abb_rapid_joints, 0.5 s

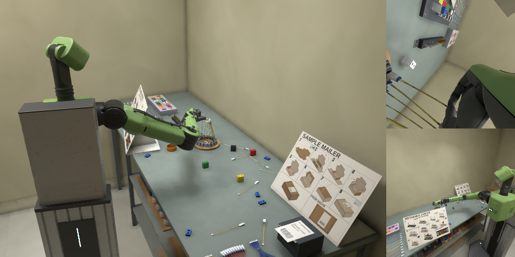R joints 1 63 81 -20 -16, 555 -654 158, 43 -86 -25, 89 45 0, 0, tips 18 37 106, 19 50 107, 6 43 70, -10 40 63. Torso joints 661. Base. Camera -1263 -226 913, 90 -18 -41, -20 -98 -1
MoveAbsJ [1.1,62.8,81.4,-19.7,-15.8], vmax, fine, tool0;
g_MoveTo 0.0;
Set_thumb [17.8,36.8,106.1];
Set_index [19.4,49.7,107.3];
Set_middle [6.5,43.2,70.4];
Set_ring [-9.9,40.3,62.6];
Set_torso [661.0];
Set_base [0.0,0.0,0.0];

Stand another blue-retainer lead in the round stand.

MoveAbsJ [-0.1,62.6,82.7,-22.4,-19.9], vmax, fine, tool0;
Set_thumb [17.8,38.0,105.6];
Set_index [19.4,48.0,106.2];
Set_middle [6.4,43.2,70.3];
Set_ring [-9.9,40.4,62.5];
